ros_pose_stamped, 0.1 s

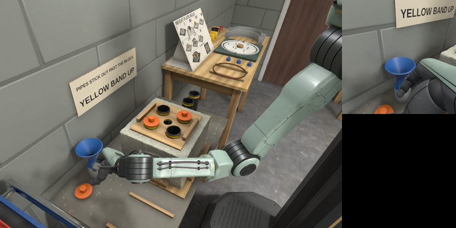R 658 377 150, 48 37 -80, 61 -79 0, 22, tips 20 28 148, 20 85 150, 8 52 89, -13 48 80. Base. Camera 242 674 800, 33 -71 -62, -89 -46 6
pose: {position: {x: 0.6584, y: 0.3774, z: 0.1496}, orientation: {x: -0.897, y: -0.306, z: -0.301, w: 0.101}}
gripper: {position: 0.0217}
thumb: {thumb_x: 0.0198, thumb_y: 0.0278, thumb_z: 0.1485}
index: {index_x: 0.0196, index_y: 0.0851, index_z: 0.1501}
middle: {middle_x: 0.0084, middle_y: 0.0520, middle_z: 0.0892}
ring: {ring_x: -0.0132, ring_y: 0.0482, ring_z: 0.0796}
base: {forward: 0.0000, left: 0.0000, turn_left: 0.000}

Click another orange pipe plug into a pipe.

pose: {position: {x: 0.6909, y: 0.3811, z: 0.1103}, orientation: {x: -0.898, y: -0.305, z: -0.301, w: 0.101}}
gripper: {position: 0.0216}
thumb: {thumb_x: 0.0196, thumb_y: 0.0282, thumb_z: 0.1485}
index: {index_x: 0.0194, index_y: 0.0843, index_z: 0.1500}
middle: {middle_x: 0.0083, middle_y: 0.0523, middle_z: 0.0890}
ring: {ring_x: -0.0133, ring_y: 0.0483, ring_z: 0.0794}
base: {forward: -0.0001, left: 0.0000, turn_left: 0.000}
